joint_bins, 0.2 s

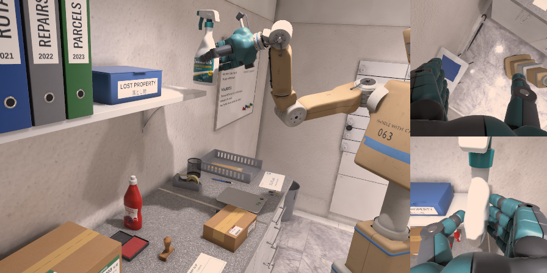R joints 71 16 88 146 105 -62, 716 -340 1554, 66 -66 -36, -71 -71 0, 51, tips 0 -43 179, 43 34 183, 14 34 184, -14 34 183, -43 34 183. L joints 27 124 78 -64 108 -107, 348 602 1575, 23 9 -97, -19 -97 -14, 156, tips 0 97 180, 43 -93 183, 14 -93 183, -14 -93 183, -43 -93 183. Torso joints 702. Camera 1085 724 1588, -31 -90 -29, -95 31 8

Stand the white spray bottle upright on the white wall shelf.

132 139 106 140 112 136 59 128 128 128 128 128 128 128 128 128 128 128 128 128 128 128 129 127 128 127 128 128 255 128 128 128 128 128 128 128 128 128 128 128 128 128 128 128 128
